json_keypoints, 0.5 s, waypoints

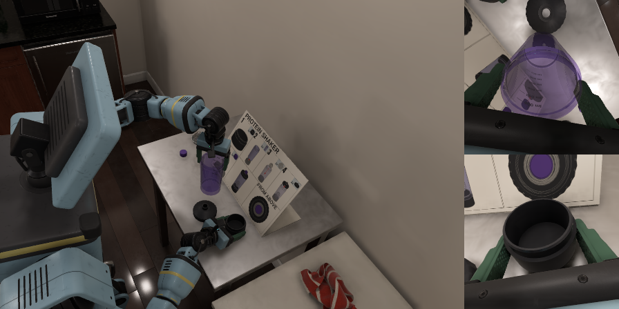R 541 14 24, 88 29 -39, 32 -95 2, 79. L 504 186 214, -1 0 -100, -77 64 1, 91. Base. Camera 160 -641 1191, 32 62 -72, 92 -37 8
{"right": {"points": [435.7, -20.5, 70.4, 525.1, 60.7, 23.0, 556.5, -32.7, 24.8]}, "left": {"points": [504.8, 186.1, 334.0, 461.2, 221.8, 214.4, 546.3, 150.7, 213.6]}, "base": [0.0, 0.0, 0.000]}

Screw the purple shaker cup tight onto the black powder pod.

{"right": {"points": [436.0, -18.6, 58.4, 527.5, 57.4, 11.2, 555.2, -27.1, 12.5]}, "left": {"points": [536.1, 50.8, 346.8, 485.0, 48.0, 227.1, 585.6, 53.3, 226.5]}, "base": [-0.1, 0.0, 0.000]}
